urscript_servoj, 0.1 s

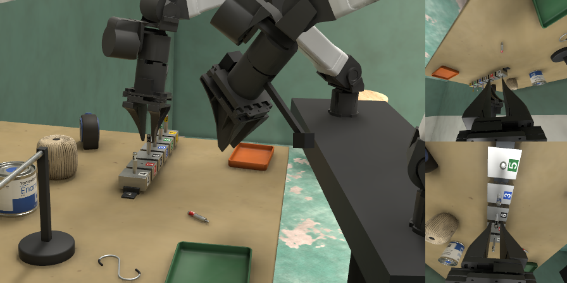R joints 31 54 49 66 83 -48, 498 -52 70, 10 20 -97, -98 19 -6, 18. L joints 16 -12 129 28 72 -24, 355 178 139, 44 -44 -78, 71 70 0, 24. Camera 419 1121 461, -4 -95 -32, -100 2 4
servoj([0.5371, 0.9401, 0.8600, 1.1507, 1.4464, -0.8336]) # right
rq_move(194) # right
servoj([0.2835, -0.2019, 2.2458, 0.4883, 1.2630, -0.4120]) # left
rq_move(175) # left

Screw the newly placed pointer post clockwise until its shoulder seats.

servoj([0.5424, 0.9401, 0.8653, 1.2126, 1.4071, -1.2728]) # right
